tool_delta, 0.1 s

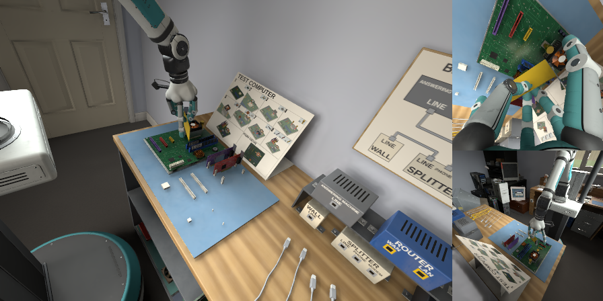R -80 419 677, 18 98 5, 93 -19 30, 0, tips 0 -5 145, 89 -29 145, 6 7 147, -6 7 147, -89 -29 144. Base. Camera 581, 11 62 77, 99 -17 0

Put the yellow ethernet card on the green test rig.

R537463521500505472508t500517488i500500500m488485487r513482485l500500500 B500500500
